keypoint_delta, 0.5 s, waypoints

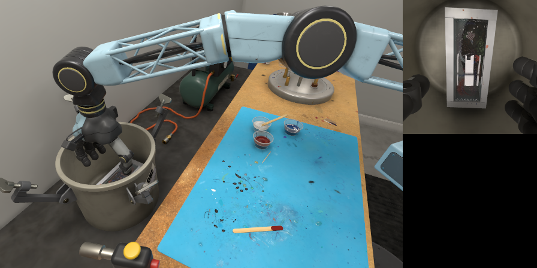R -249 505 469, 0 100 0, -90 0 44, 97, tips 0 -61 176, 30 59 178, 0 59 178, -30 59 178. Camera 1395, 2 64 77, 100 -3 0

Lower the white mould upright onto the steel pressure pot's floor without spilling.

R500375500505500497497501501t500500500i500500500m500500500r500501500
